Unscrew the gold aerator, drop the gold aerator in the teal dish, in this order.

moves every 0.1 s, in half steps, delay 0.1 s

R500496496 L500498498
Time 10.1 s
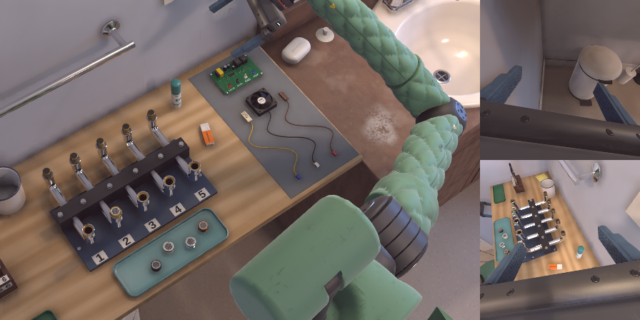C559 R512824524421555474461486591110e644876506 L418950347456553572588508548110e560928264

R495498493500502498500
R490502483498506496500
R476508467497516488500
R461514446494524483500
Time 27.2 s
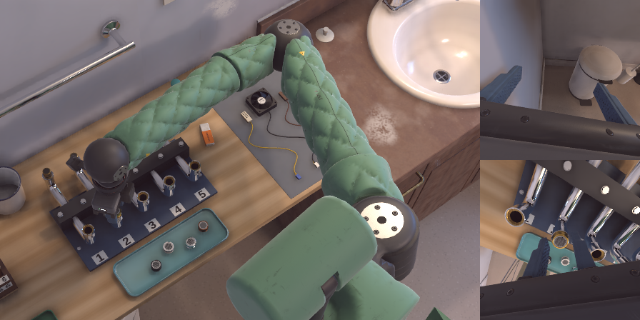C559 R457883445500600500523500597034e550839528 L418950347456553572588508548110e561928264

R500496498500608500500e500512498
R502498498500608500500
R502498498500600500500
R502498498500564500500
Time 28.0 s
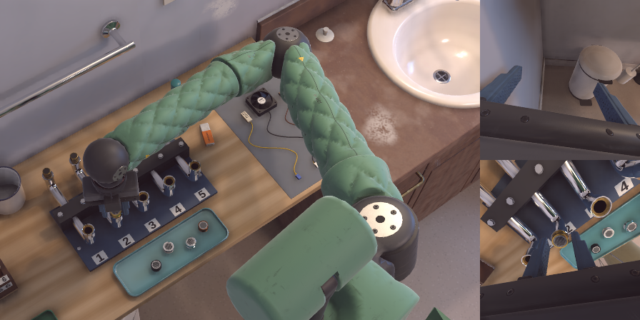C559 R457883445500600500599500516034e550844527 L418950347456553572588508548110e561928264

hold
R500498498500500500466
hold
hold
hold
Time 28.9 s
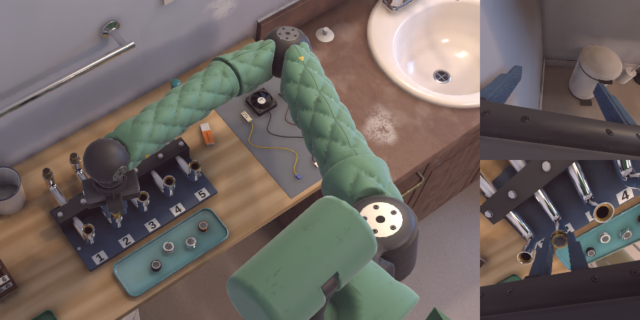C559 R457883445500600500593500537023e550843527 L418950347456553572588508548110e561928264

R500496498500386502500
R500496498500384502500
R500496498500388500500
R500496498500384500500
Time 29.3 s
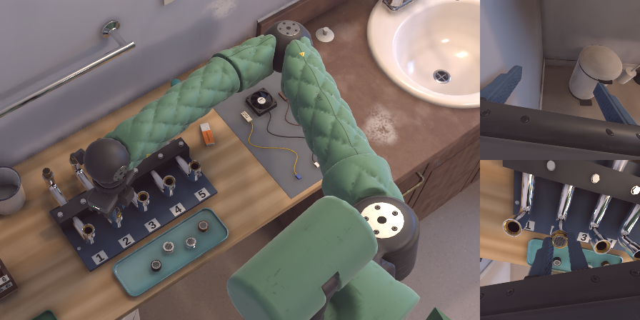C559 R457883445500600500536500593022e550839528 L418950347456553572588508548110e561928264

R498496496500384502500e498480502
R498496496500386502500
R500496496500388500500
R500496496500384500500
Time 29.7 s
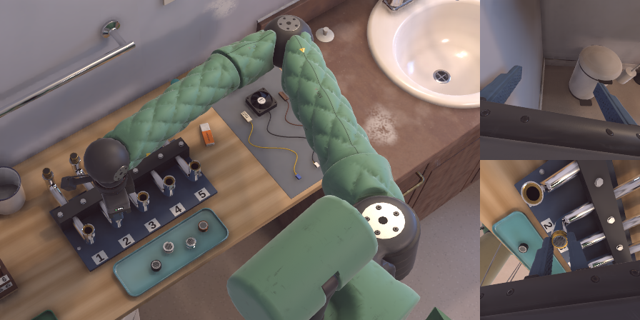C559 R457883445500600500456500590022e550835529 L418949347456553572588508548110e561928264

R499496494498386500500
R499494494498388500500
R499494494500388500500e498484502
R499494494500384500500
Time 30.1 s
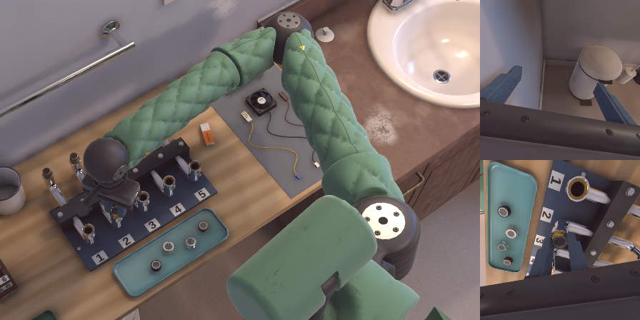C559 R457883446500600500404500528022e550833529 L418950347456553572588508548110e561928264

R501494494498382500500
R501494494498384500500
R501494494500388500500
R501494494500386500500e496484500
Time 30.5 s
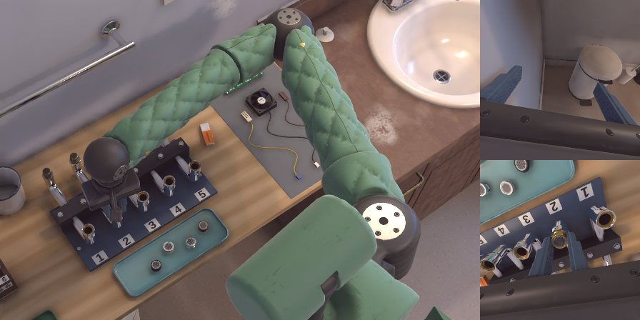C559 R457883446500600500410500457022e550831529 L418950347456553572588508548110e561928264

R503494494500384500500
R503494494500386498500
R503494496500384498500
R503492496500384498500
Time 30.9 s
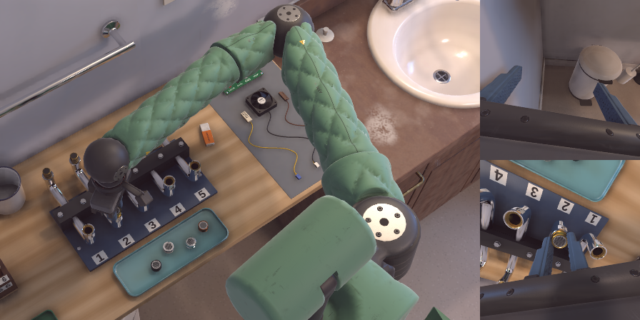C559 R457883445500600500481500402022e550828530 L418950347456553572588508548110e561928264

R503492496500412500500
R503492496500454500500
hold
hold
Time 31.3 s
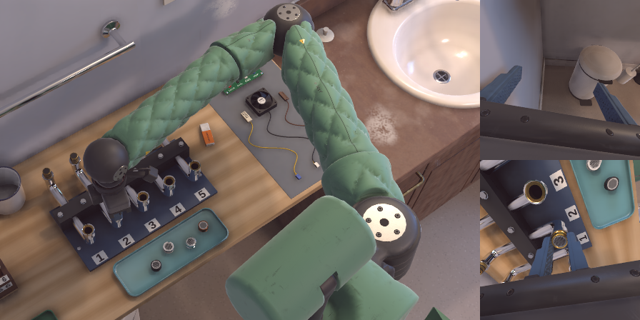C559 R457882445500600500541500409022e550827530 L418950347456553572588508548110e561928264

R504494498500500498514
R504496498500504498512
R504498498500522500500e500496500
R500500498500546500500
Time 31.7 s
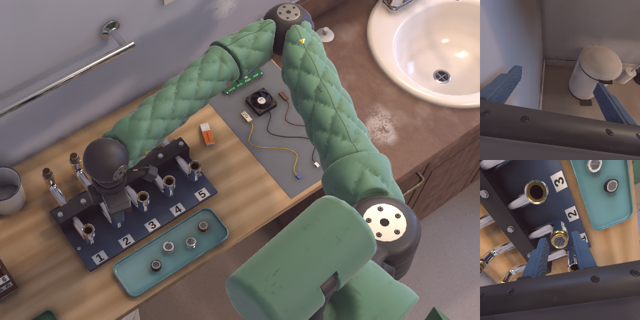C559 R457882445500600500541500409036e549827530 L418950347456553572588508548110e561928264

R500500498500576500500
R500500498500602500500
R500498498500610500500
R502496498500614500500
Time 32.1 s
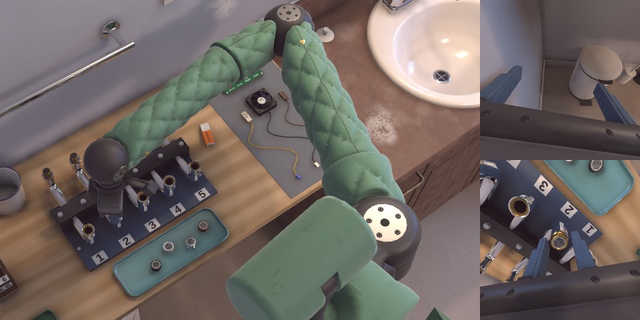C559 R457883445500600500492500400034e550828529 L418950347456553572588508548110e561929264

R502496498500614500500e502510500
R502498498500616500500
R500498498500616500500
R502498498500612500500
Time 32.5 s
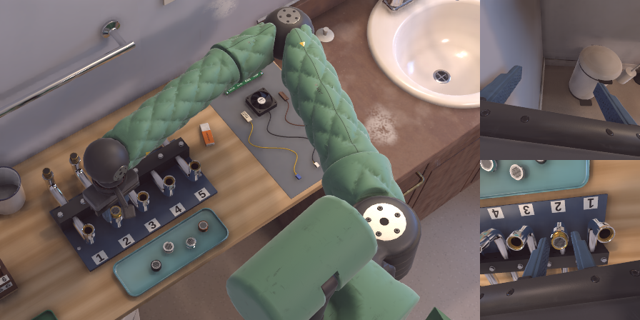C559 R457882445500600500420500439034e550830529 L418950347456553572588508548110e561928264

R500498500500612500500e500512498
R500498500500614500500
R502498498500616500500
R502496498500614500500
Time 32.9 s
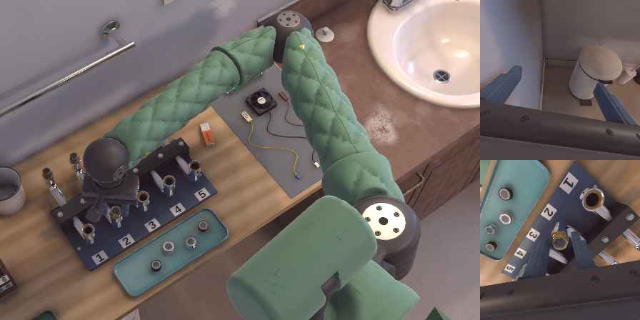C559 R457883445500600500401500517034e550833529 L418950347456553572588508548110e561928264

R502498498502614500500e498510498
R500498498502614500500
R500498498500612500500
R502498498500612500500
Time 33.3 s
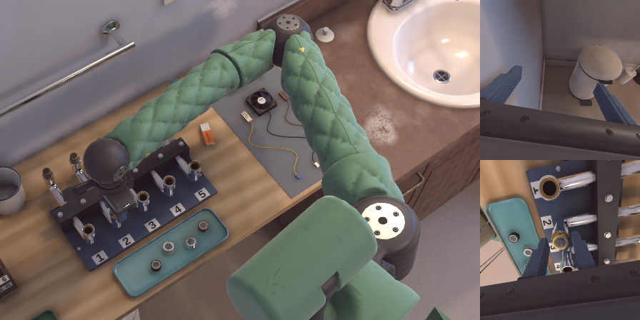C559 R457883445500600500447500585034e550835529 L418950347456553572588508548110e561928264

R502496498500614500500
R502496498500614500500e502516498
R502498498500612500500
R500498498502614500500
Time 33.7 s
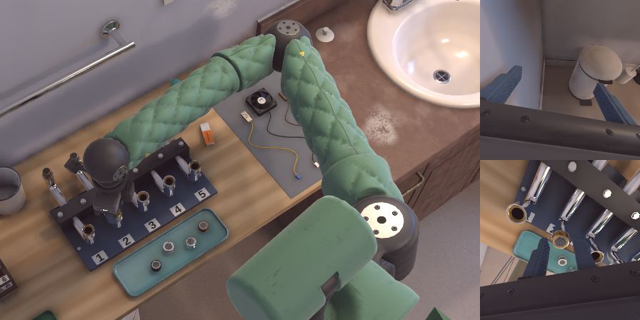C559 R457883445500600500526500597034e550839528 L418950347456553572588508548110e561928264

R500498498502614500500
R500498498500606500500e500512498
R502498498500568500500
R502496498500526500500
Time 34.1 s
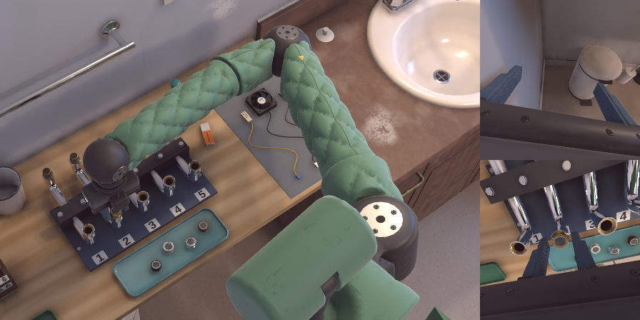C559 R457883445500600500588500548034e550843527 L418950347456553572588508548110e561928264

hold
hold
R500498500500500500466
hold
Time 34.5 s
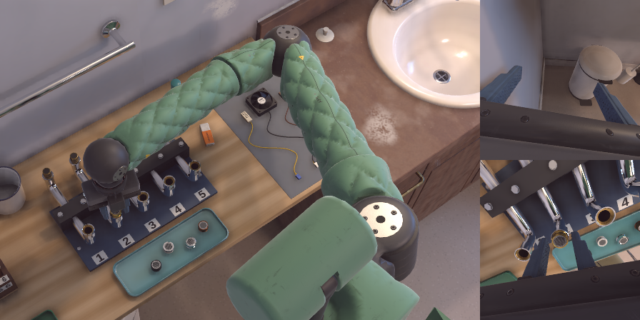C559 R457882445500600500593500537034e550843527 L418950347456553572588508548110e561928264

hold
hold
R500498498502492500500
R500498498502456500500
